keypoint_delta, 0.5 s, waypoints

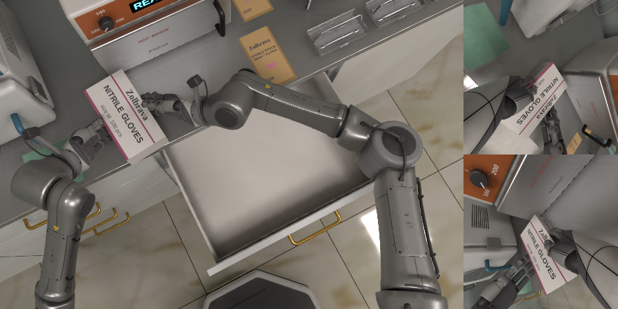R -211 890 275, -89 13 -44, -22 71 67, 41, tips 30 104 101, 29 155 104, 5 168 107, -19 157 105. L -257 876 282, 75 19 64, 42 -88 -23, 39, tips 30 -104 101, 28 -153 107, 5 -167 109, -19 -157 105. Camera 1884, 0 97 22, 100 0 0

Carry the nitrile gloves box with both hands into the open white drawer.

R491493491497508507503489490t500499501i500499501m499495504r500499501 L511492504498503501503495499t500500500i501497496m500502502r500501500
